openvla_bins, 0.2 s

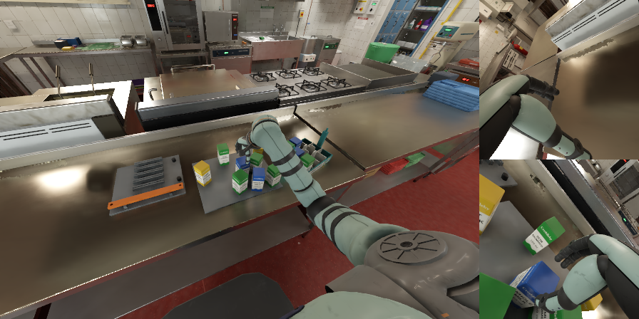R 13 -12 629, -3 71 71, -46 -64 62, 53, tips 12 7 104, 18 72 105, 3 72 105. L -618 89 215, -3 71 71, 88 35 -32, 81, tips 13 10 103, 18 -89 104, 3 -90 105. Base. Head -22 41. Camera 568, 3 -71 -71

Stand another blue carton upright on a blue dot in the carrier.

128 130 130 128 129 129 169 128 128 128 128 128 128 128 128 128 128 128 128 128 128 128 255 128 128 128 128 128 128 128 128 128 128 128 128 128 128
